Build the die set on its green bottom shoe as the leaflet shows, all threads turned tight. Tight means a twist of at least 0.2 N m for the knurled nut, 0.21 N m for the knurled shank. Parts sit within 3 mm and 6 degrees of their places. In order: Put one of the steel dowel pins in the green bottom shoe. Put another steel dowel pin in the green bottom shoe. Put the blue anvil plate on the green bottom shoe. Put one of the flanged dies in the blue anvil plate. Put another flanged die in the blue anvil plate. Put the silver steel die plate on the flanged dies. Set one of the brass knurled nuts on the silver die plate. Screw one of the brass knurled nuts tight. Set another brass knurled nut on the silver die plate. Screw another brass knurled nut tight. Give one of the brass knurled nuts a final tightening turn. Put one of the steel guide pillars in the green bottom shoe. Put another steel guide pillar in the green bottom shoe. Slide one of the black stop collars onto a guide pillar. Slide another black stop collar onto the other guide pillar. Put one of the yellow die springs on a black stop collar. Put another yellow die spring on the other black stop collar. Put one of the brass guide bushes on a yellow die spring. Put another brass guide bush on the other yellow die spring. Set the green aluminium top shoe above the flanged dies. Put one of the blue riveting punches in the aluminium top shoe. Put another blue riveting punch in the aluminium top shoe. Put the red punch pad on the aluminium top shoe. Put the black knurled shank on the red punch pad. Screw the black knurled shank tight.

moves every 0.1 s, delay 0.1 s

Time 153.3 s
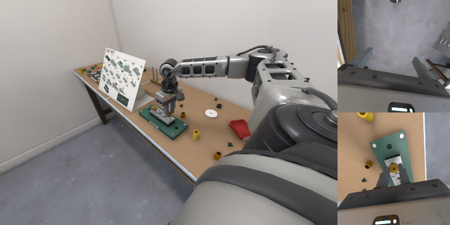C539 R500599365500600500425500433026e566532339 L393534266500600500431500428110e398490195 E454540

R500508500500491500500
R500507500
R500506500
R500506500
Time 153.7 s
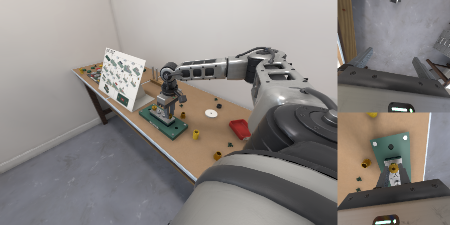C539 R500603365500600500433500426026e566533339 L394534266500600500431500428110e398490195 E454540

R500505500
R500503500
hold
hold
R500501500500523500500
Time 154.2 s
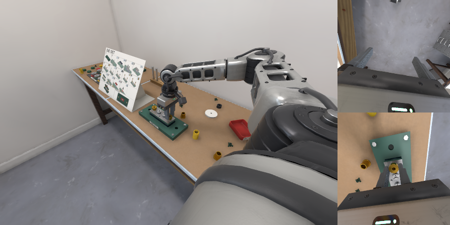C539 R500604365500600500433500426026e566534339 L394534266500600500431500428110e398490195 E454540

R500501500500546500500
R500501500500555500500
R500501500500556500500e500498501
R500501500500557500500
